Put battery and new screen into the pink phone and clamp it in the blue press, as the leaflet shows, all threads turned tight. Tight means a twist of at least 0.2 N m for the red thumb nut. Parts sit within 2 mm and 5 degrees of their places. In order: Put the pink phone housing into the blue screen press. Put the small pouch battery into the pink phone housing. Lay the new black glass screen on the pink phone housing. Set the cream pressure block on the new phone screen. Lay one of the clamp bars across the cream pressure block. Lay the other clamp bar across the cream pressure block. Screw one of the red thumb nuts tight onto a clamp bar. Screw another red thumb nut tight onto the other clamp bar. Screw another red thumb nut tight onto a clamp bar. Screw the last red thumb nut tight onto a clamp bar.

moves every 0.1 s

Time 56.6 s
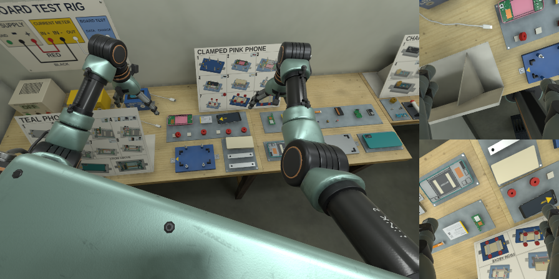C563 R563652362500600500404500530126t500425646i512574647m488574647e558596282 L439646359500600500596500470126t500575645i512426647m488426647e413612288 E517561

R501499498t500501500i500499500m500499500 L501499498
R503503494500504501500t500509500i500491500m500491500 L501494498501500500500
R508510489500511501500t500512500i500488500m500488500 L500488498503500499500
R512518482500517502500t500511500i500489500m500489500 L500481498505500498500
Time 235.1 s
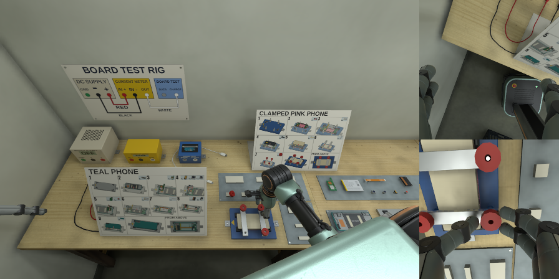C551 R558696325500600500488500599025t500479646i512521647m488520647e589630252 L374634290494598516594500534126t500575645i512426647m488426647e386605207 E480549

R502499500500440500500
R502499500500441500500
R502499500500440500500
R501500500500440500500
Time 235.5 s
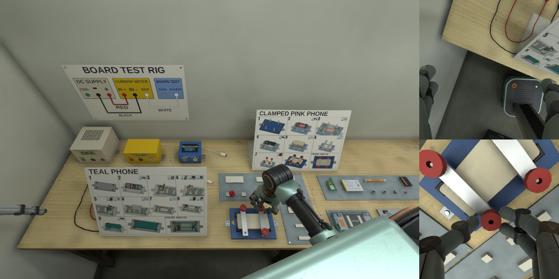C551 R558696325500600500418500557025t500479646i512521647m488520647e589630252 L374634290494598516594500534126t500575645i512426647m488426647e386605207 E480549

R501500500500440500500
R500499500500442500500
R500499500500441500500
R500499500500440500500
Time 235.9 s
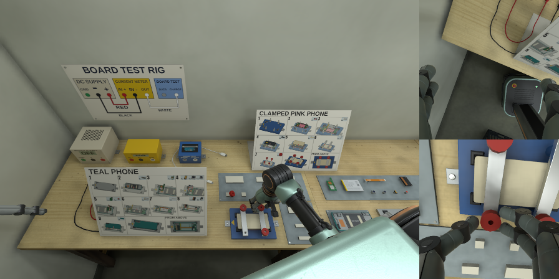C551 R558696326500600500403500475025t500479646i512521647m488520647e589630252 L375634290494598516594500534126t500575645i512426647m488426647e386605207 E480549

R501500500500441500500
R500499500500440500500
R500499500500441500500
R499499500500441500500
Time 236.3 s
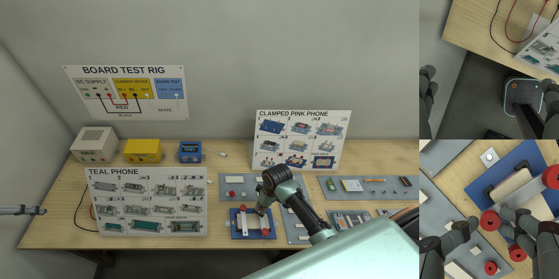C551 R558696326500600500454500411025t500479646i512521647m488520647e589630253 L374634290494598516594500534126t500575645i512426647m488426647e386605207 E480549

R500500500500440500500
R500500500500451500500t500506500i500495500m500494500
R500499499500474500500
R500499499t500506500i500495500m500494500
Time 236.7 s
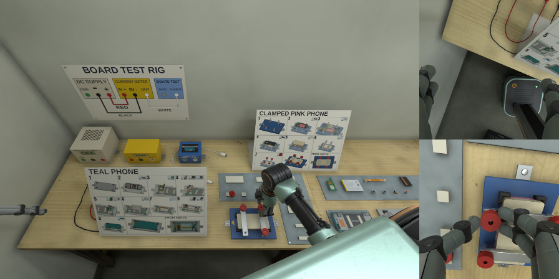C551 R558696326500600500518500402020t500481646i512518647m488518647e588630253 L375634290494598516594500534126t500575645i512426647m488426647e386605207 E480549

Rt500503499i500499500m500497499
Rt500507497i500496498m500494498
Rt500512495i500492497m500491496
Rt500515493i500490496m500488495
R501499499t500515494
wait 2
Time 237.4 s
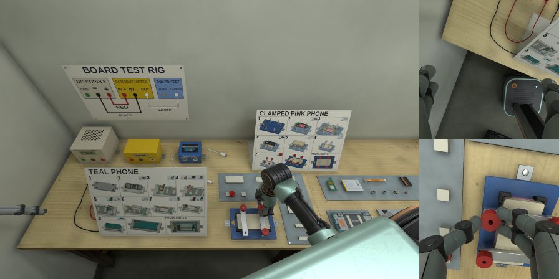C551 R558696326500600500519500402017t500483646i512517646m488517647e588630253 L375634290494598516594500534126t500575645i512426647m488426647e386605207 E480549

R501499499500524500500
R502499499500547500500
R502499499500558500500
R502499498500559500500
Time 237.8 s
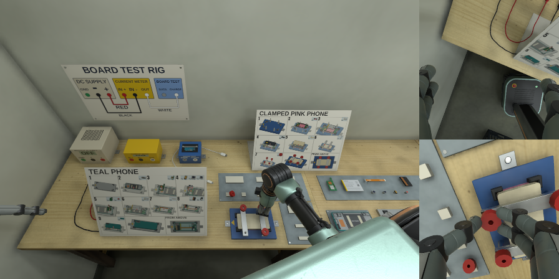C551 R558696326500600500467500406017t500483646i512517646m488517647e589630253 L375634290494598516594500534126t500575645i512426647m488426647e386605207 E480549

R502499498500560500500
R502499498500560500500
R501499498500560500500
R501499498500559500500
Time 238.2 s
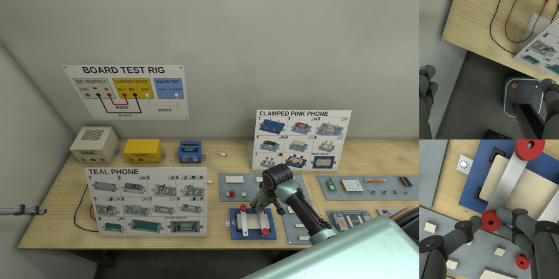C551 R558696326500600500407500463018t500483646i512517646m488517647e589630252 L375634290494598516594500534126t500575645i512426647m488426647e386605206 E480549

R501499498500559500500
R501499498500559500500
R500499498500560500500
R500499498500560500500
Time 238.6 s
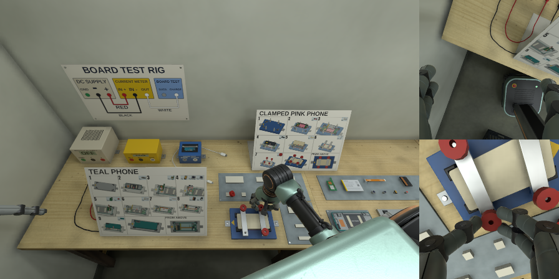C551 R558696325500600500411500545017t500483646i512517646m488517647e589630252 L375634290494598516594500534126t500575645i512426647m488426647e386605207 E480549

R500499498500560500500
R500499499500560500500
R500499499500560500500
R500499499500560500500
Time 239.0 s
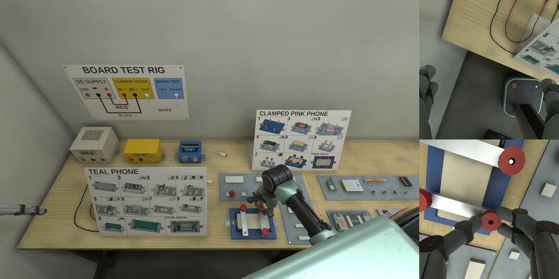C551 R558696325500600500476500597017t500483646i512517646m488517647e589630252 L375634290494598516594500534126t500575645i512426647m488426647e386605207 E480549

R500499499500558500500
R500499500500559500500
R500499500500560500500
R500499500500559500500
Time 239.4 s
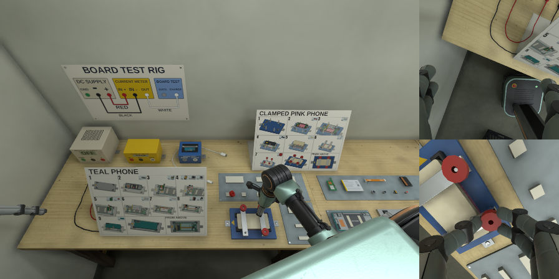C551 R558696325500600500557500582017t500483646i512517646m488517647e589630252 L375634290494598516594500534126t500575645i512426647m488426647e386605207 E480549

R500499500500559500500
R501499500500560500500
R501499500500559500500
R501499500500559500500
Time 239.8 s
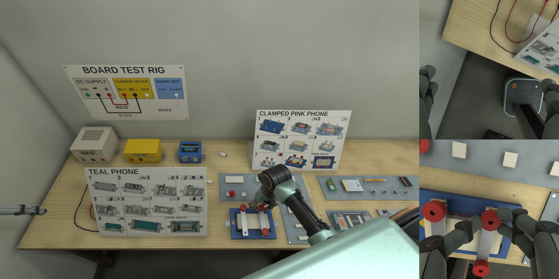C551 R557696325500600500599500512017t500483646i512517646m488517647e588630252 L375634290494598516594500534126t500575645i512426647m488426647e386605207 E480549

R501499500500559500500
R502499500500559500500
R502499500500560500500t500513495i500491497m500490497
R502499500500542500500t500506498i500496499m500495499
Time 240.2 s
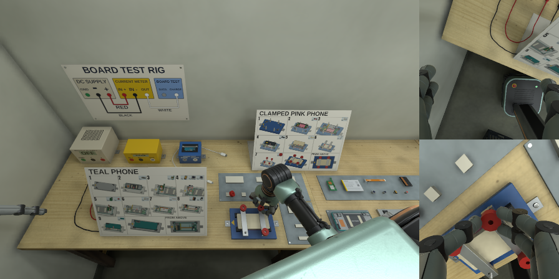C551 R558697326500600500575500434018t500483646i512517646m488517647e588630253 L375634290494598516594500534126t500575645i512426647m488426647e386605207 E480549

R501499499500520500500t500499500i500501500m500501500
Rt500498500i500502500m500502500
R501499499t500498500i500503500m500503500
Rt500498500i500503500
hold
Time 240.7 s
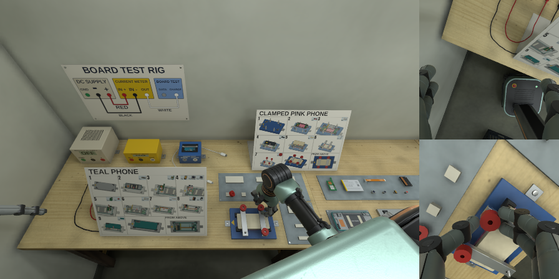C551 R558696326500600500562500422025t500479646i512520646m488521647e588630253 L374634290494598516594500534126t500575645i512426647m488426647e386605207 E480549

Ri500501500
hold
R500499499500483500500
R500499499500460500500
R500499499501446500500
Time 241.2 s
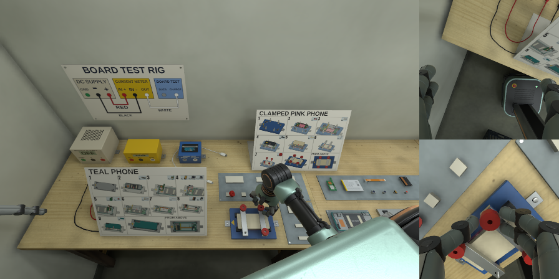C551 R558696326500600500580500441025t500478646i512521646m488521647e588630253 L374634290494598516594500534126t500575645i512426647m488426647e386605207 E480549

R500500498501442500500
R500500498500441500500
R501499498500440500500
R501499499500440500500
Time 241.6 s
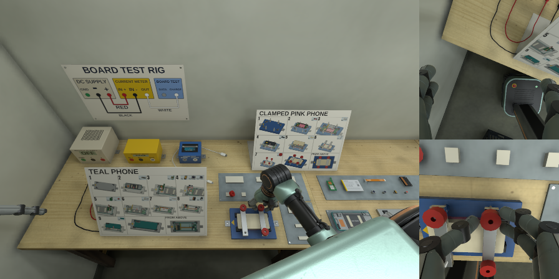C551 R557696325500600500598500520025t500478646i512521646m488521647e588630252 L375634290494598516594500534126t500575645i512426647m488426647e386605207 E480549

R501500499500441500500
R501500499500441500500
R502499498500442500500
R502499498500440500500
